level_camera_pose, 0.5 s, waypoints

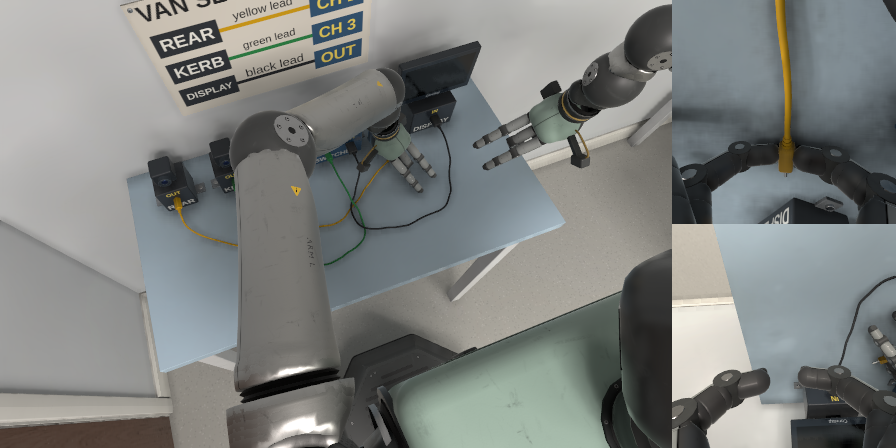R 361 678 478, -9 96 24, -93 0 -36, 21, tips 0 -20 129, 23 102 129, 0 18 131, -23 102 129. L 115 823 535, 21 97 15, -71 5 71, 9, tips 0 16 128, 23 -101 130, 0 -11 130, -23 -100 131. Base. Camera 824, -2 91 41, 100 3 0
R590669369491596524407500464021t500500500i500500500m500500500r500500500 L529706384521597515429505571009t500500500i500500500m500500500r500500500 B500500500

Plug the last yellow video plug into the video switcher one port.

R590670370490597524407500464021t500500501m500501500 L529707383521597514429505571000t500483490i500510508m500526480r500509507
